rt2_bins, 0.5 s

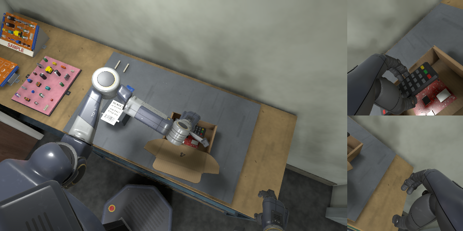R 483 -289 1133, 12 6 -99, 90 42 14, 52, tips 15 13 125, 24 80 125, 7 80 125, -10 41 66, -22 39 60. L 542 100 997, 0 0 -100, -94 -34 0, 37, tips 17 -19 124, 23 -73 125, 6 -71 125, -10 -43 56, -22 -42 51. Base. Camera 260 -92 1949, 25 28 -93, 75 -66 0

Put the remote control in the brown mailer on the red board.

0 128 128 128 128 128 128 117 128 128 128 128 128 128 128 128 128 128 128 128 128 128 128 128 122 69 128 128 122 194 127 128 128 128 128 128 128 128 128 128 128 128 128 128 128 128 128 128
